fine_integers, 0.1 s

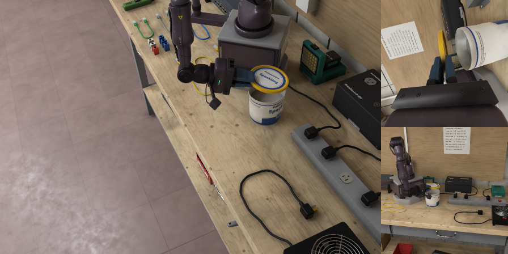R 231 51 161, -30 94 -18, 6 -17 -98, 8. Camera 1055 271 908, -60 -31 -74, -37 92 -9
23137,5067,16129,-17306,-2742,2254,840

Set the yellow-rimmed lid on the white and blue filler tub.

23137,5066,15679,-17301,-2738,2253,0
